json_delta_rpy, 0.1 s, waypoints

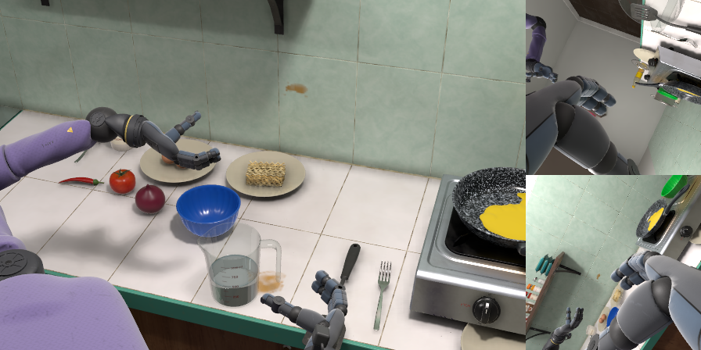R 439 -88 396, -20 97 12, 94 23 -27, 83, tips 17 -11 104, 26 92 107, 7 92 107. L 504 425 354, 98 -12 18, 4 93 37, 83, tips 17 11 104, 26 -92 107, 7 -92 107. Camera 56 -820 1181, 34 74 -57, 90 -44 -3

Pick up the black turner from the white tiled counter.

{"right": {"position": {"x": 0.0, "y": -0.2, "z": -0.1}, "rotation": {"roll": 0.1, "pitch": -0.2, "yaw": 0.0}}, "left": {"position": {"x": 26.8, "y": -12.8, "z": -20.0}, "rotation": {"roll": -9.9, "pitch": 8.1, "yaw": -4.5}}}
